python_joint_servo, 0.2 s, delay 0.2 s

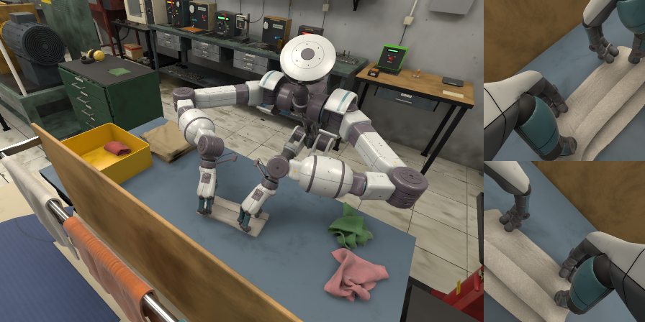R joints 125 40 -89 105 65 -64 45, 794 -45 30, -4 -2 -100, 90 43 -4, 26, tips 21 35 153, 30 82 154, 6 82 154. L joints 121 50 -85 117 56 -78 67, 741 133 26, -5 1 -100, -100 6 5, 50, tips 21 -22 152, 29 -92 154, 6 -92 153. Torso joints 266. Base. Camera 1312 462 825, -65 -45 -61, -60 80 5
right.servo_j([2.173, 0.706, -1.556, 1.840, 1.127, -1.116, 0.789])
right.gripper.move(0.026)
right.move_thumb(0.021, 0.035, 0.153)
right.move_index(0.030, 0.082, 0.154)
right.move_middle(0.006, 0.082, 0.154)
left.servo_j([2.110, 0.867, -1.490, 2.047, 0.974, -1.353, 1.163])
left.gripper.move(0.050)
left.move_thumb(0.021, -0.022, 0.152)
left.move_index(0.029, -0.092, 0.154)
left.move_middle(0.006, -0.092, 0.153)
torso.move(0.266)
base.move(0.000, 0.000, 0.000)

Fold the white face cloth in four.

right.servo_j([2.172, 0.709, -1.556, 1.843, 1.126, -1.117, 0.789])
right.gripper.move(0.050)
right.move_thumb(0.021, 0.022, 0.153)
right.move_index(0.030, 0.093, 0.154)
right.move_middle(0.006, 0.093, 0.154)
left.servo_j([2.105, 0.869, -1.491, 2.050, 0.970, -1.349, 1.166])
left.move_thumb(0.022, -0.030, 0.152)
left.move_middle(0.006, -0.096, 0.154)
